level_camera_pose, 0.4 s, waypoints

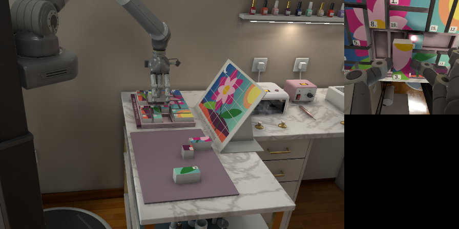R -32 603 1456, 0 100 0, 20 0 -98, 33, tips 0 -29 175, 30 99 175, 0 27 178, -30 95 176. Base. Camera 717, 3 44 90, 100 -6 0
R492651614500600500520500402033t500500500i500500500m500500500r500500500 B500500500

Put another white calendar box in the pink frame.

R491654629499600501519501402018t500509497m500486496
